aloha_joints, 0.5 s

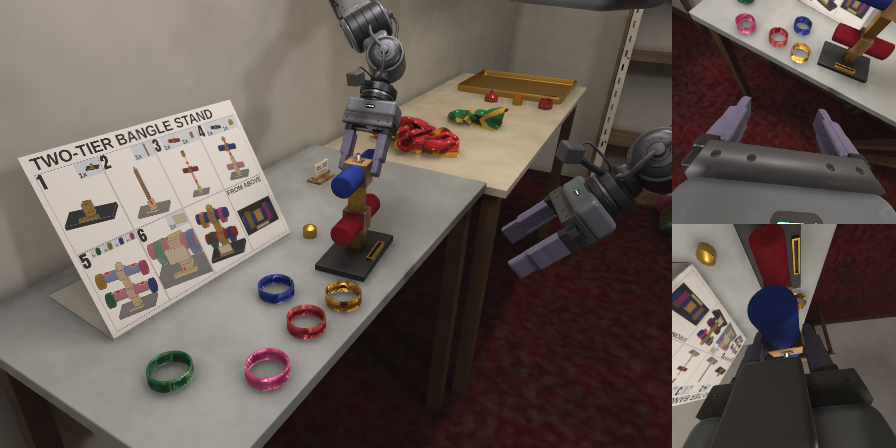R joints 59 31 -86 104 -44 -41 -81, 501 0 186, 46 36 -81, -61 79 0, 52. L joints -21 61 -4 113 -34 -8 -133, 431 321 162, 56 -45 -69, -64 -77 -1, 88. Torso joints 576. Base. Camera 960 745 532, -42 -77 -47, -88 48 1
[-0.368, 1.062, -0.075, 1.967, -0.585, -0.148, -2.325, 0.94, 1.038, 0.539, -1.493, 1.811, -0.760, -0.718, -1.421, 0.55, 0.576, 0.000, 0.000, 0.000]

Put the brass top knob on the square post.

[-0.367, 1.062, -0.075, 1.968, -0.585, -0.148, -2.325, 0.94, 1.041, 0.547, -1.487, 1.830, -0.775, -0.723, -1.405, 0.66, 0.576, 0.000, 0.000, 0.000]
